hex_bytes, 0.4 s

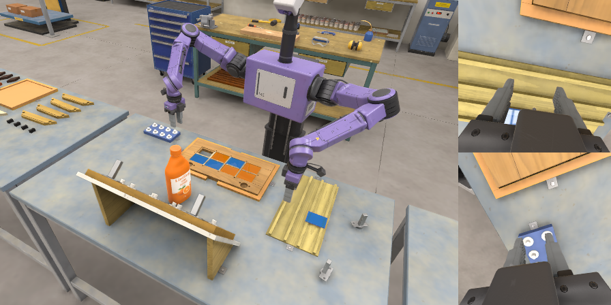R -229 757 1209, 0 100 0, -58 0 -81, 35. L 270 796 790, -1 100 0, 45 0 89, 67. Base. Camera 865, 2 61 79, 100 -4 0

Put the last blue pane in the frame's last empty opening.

800800800800800800A1739D69A8448008008004A7800800800
